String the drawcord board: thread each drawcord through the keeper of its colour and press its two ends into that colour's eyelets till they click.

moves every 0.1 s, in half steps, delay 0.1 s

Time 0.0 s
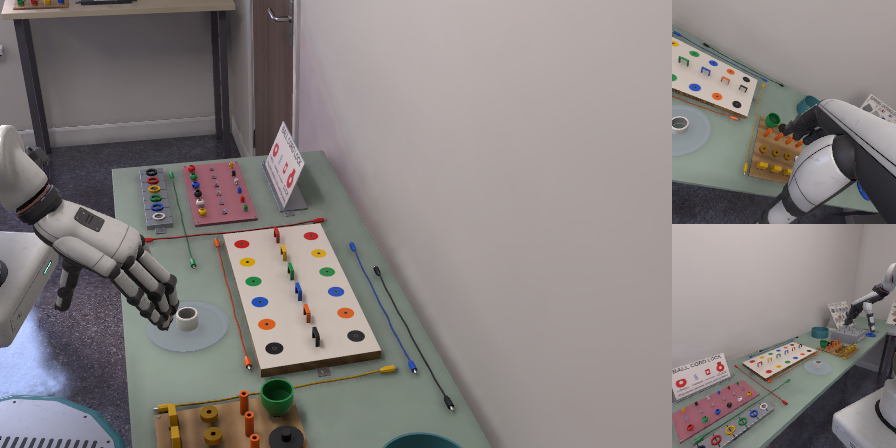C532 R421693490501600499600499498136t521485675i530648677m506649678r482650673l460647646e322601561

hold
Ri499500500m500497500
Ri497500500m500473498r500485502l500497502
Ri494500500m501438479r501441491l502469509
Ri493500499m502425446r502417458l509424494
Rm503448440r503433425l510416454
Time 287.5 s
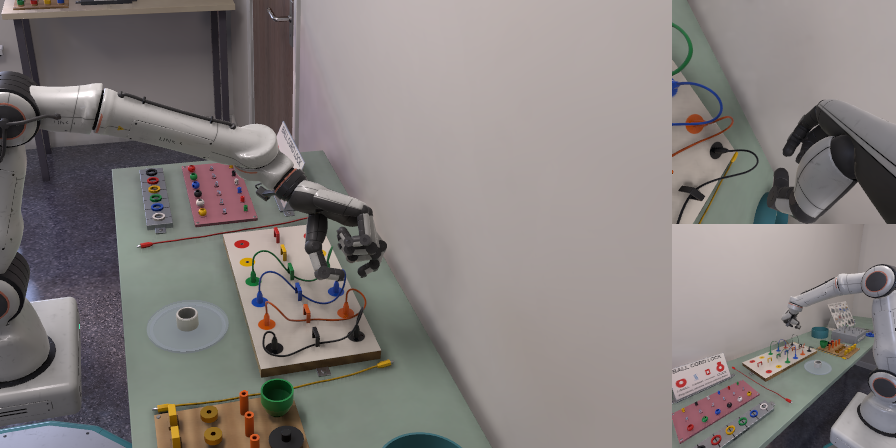C532 R516711536521575437597493523009t525545654i525588656m509562605r486557593l470555585e371637543

R520498477525550506500t500500501i500500501m500500501r500500501
R518498476527548502500t500499500
R518496476526550497500l500500501
R520496477524550497500
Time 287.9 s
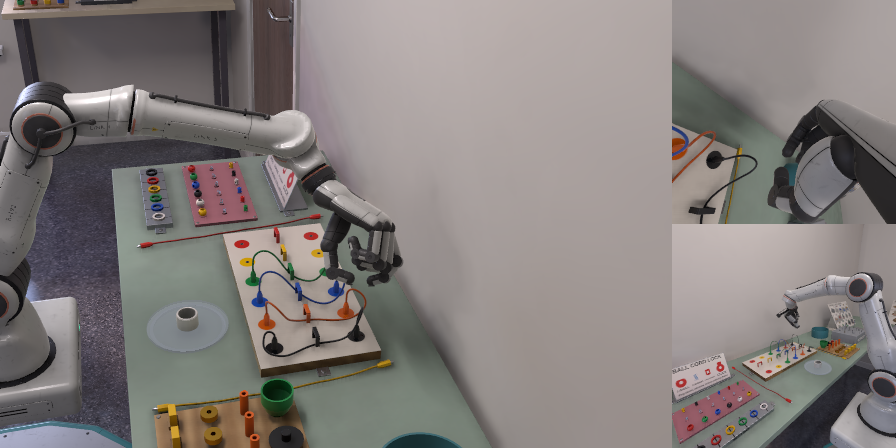C532 R519712532497588452599495485008t525545654i525588657m509561605r486557594l470555584e385641545

R520498477525550493500
R518498476526550491500
R515498478524550489500l501500500
R517500478521550488500
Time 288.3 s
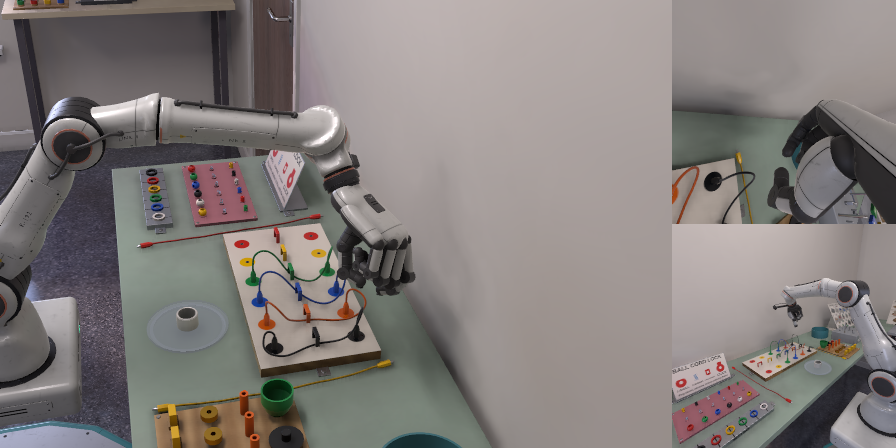C532 R523712528487597478582498443008t525545654i525588657m509561605r486557594l470555585e399649545

R517506478519550485500
R517512478515550484500
R515518478514552483500
R517524480512552483500
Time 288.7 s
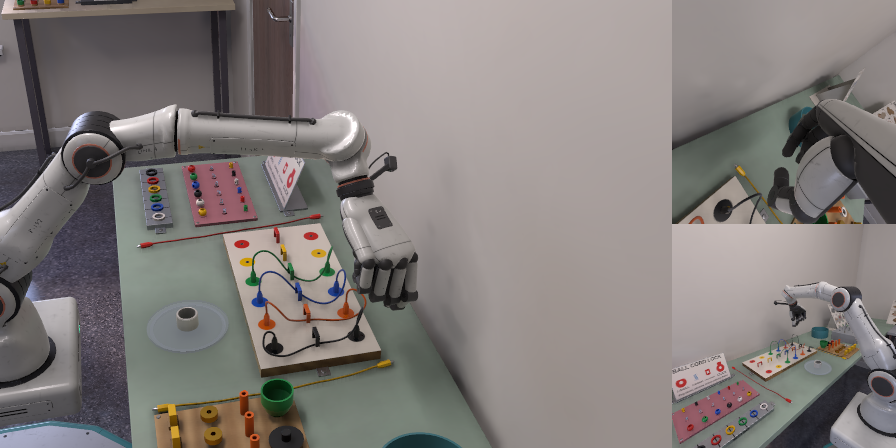C532 R527714525492600494558500418009t525545654i525588657m509561605r486557594l470555585e405653544

R517532480507554483500
R516538482505554483500
R515546484503554484500
R513550485500550485500
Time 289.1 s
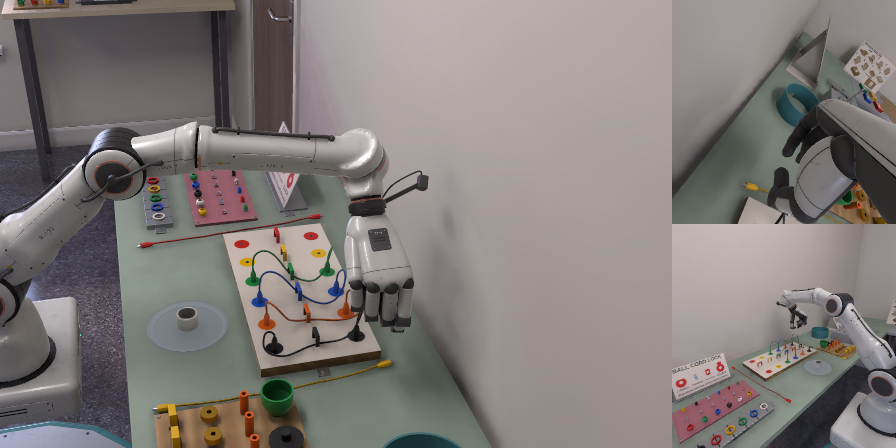C532 R532724521507600502514501401009t525545654i525588657m509561605r486557594l470555585e415663544

R507568496499542489500
R501582504500532494500
R495576509499520498500
R493558508500512500500
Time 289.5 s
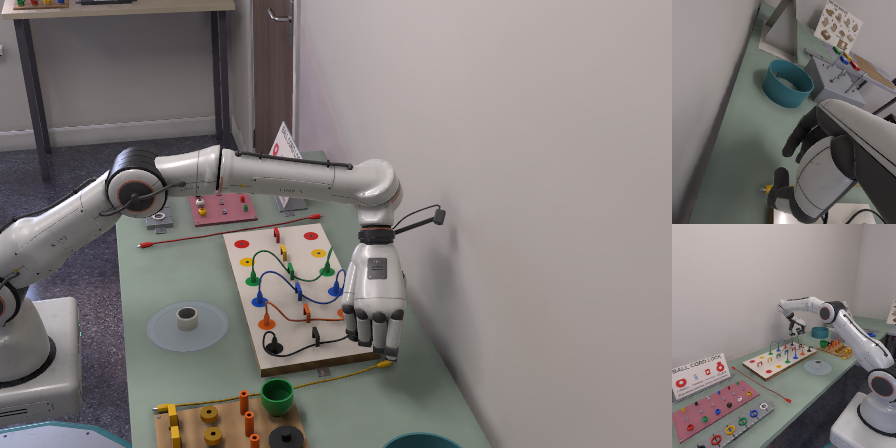C532 R534738520513599499489501401009t525545654i525588657m509561605r486557594l470555585e421669545

R496530505
R498508501
hold
hold
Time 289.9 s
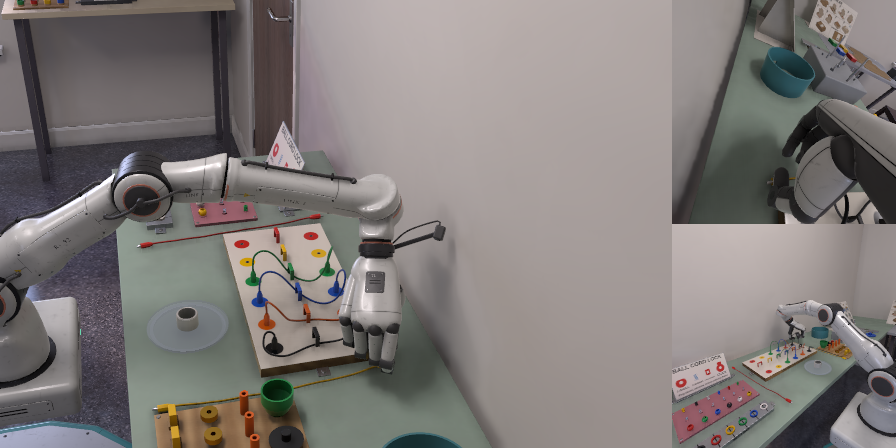C532 R533744521513599499486501401009t525545654i525588657m509561605r486557594l470555585e422672546

hold
hold
hold
R498498501
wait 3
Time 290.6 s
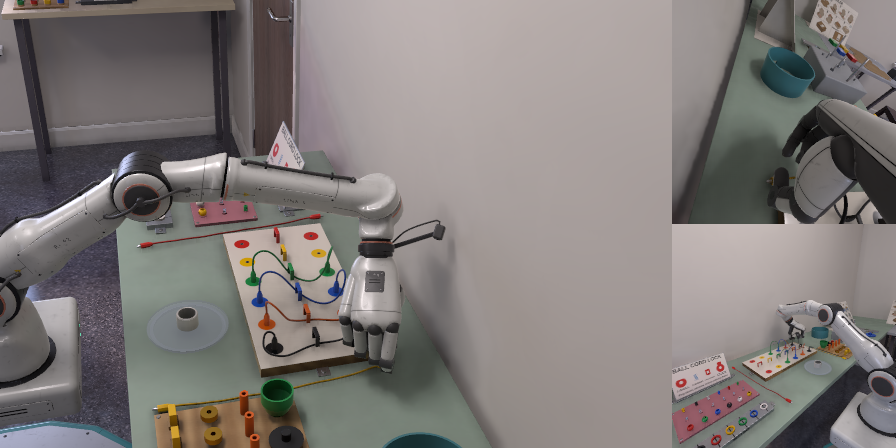C532 R533744522512599499486501401009t525545654i525588657m509561605r486557594l470555585e422672546

R498506506500498500500
R496514511500496500500
R495522517500494500500
R497524518500494500500
R497524510500496500500
